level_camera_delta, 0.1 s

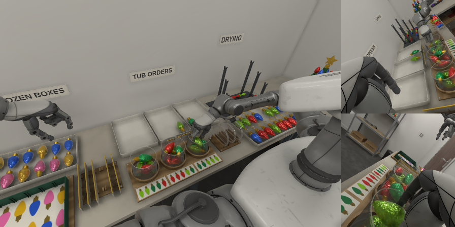R 144 603 551, -24 96 -14, -84 -28 -47, 21, tips 14 25 134, 17 77 135, 7 48 68, -11 47 60. L -359 372 367, 11 99 13, -65 17 -74, 28, tips 14 -21 134, 17 -81 136, 7 -47 80, -11 -44 71. Base. Camera 685, 1 62 78, 100 -2 0

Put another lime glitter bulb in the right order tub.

R500500500500500500485t500506499i500494499m500500500r500500500 Lt499500500m500500499r500500500 B500500500
